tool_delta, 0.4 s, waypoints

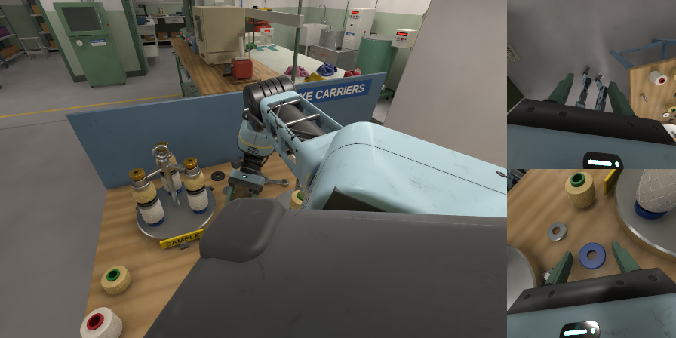R -51 557 505, -29 69 -66, -92 0 40, 72. L -387 261 -190, 0 100 0, 11 1 99, 64. Base. Head -66 38. Camera 578, 0 61 79, 100 0 0

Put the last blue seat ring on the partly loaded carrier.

R500500500499500501452 L500500500 B500500500
